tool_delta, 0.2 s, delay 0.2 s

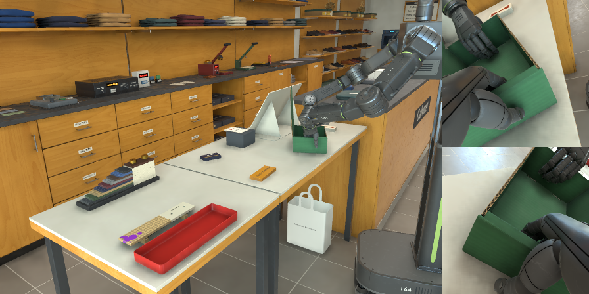R 487 554 1858, 15 99 4, -30 8 -95, 44, tips 13 11 104, 18 68 106, 3 67 105, -11 68 102, -23 70 91. L 441 530 1618, 20 98 -6, -18 -3 -98, 4, tips 14 -43 102, 18 -59 104, 3 -60 104, -11 -61 102, -23 -63 91. Base. Camera 1372, -1 31 95, 100 3 0

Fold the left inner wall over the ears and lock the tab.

R501499509502501500506t500501500i500500500m500515503r500500500l500500500 L497495505501500499496t501481489i499510497m500499500r500503499l499500500 B500500500
